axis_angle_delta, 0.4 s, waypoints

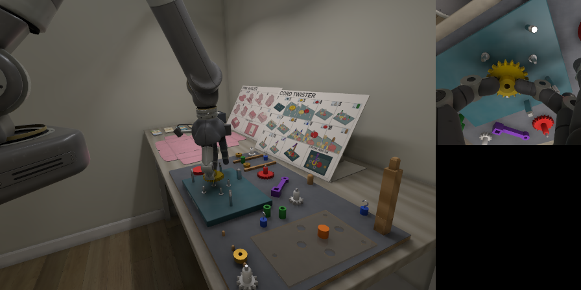R 443 -186 76, 0 0 -100, 91 41 0, 19, tips 0 -24 158, 30 101 173, 0 19 160, -30 101 173. Base. Camera -63 -547 374, 79 52 -32, 53 -85 -8

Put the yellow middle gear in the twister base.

position: 0.1 0.3 -0.8; gripper: 0.5; thumb: 0.0 0.4 -0.2; index: 0.0 0.0 0.0; middle: 0.0 -0.5 -0.2; ring: 0.0 0.0 0.0
base: 0.0 0.0 0.0
